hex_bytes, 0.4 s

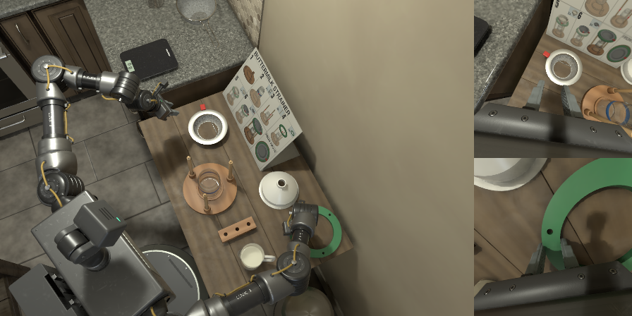R 270 1578 339, 0 100 0, 100 0 8, 30. L -213 1357 772, 43 85 32, 59 0 -81, 34. Base. Camera 1592, 3 92 39, 100 -3 0

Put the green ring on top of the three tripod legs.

8047CF68680C7FB790FFF800800800800800800B11800800800
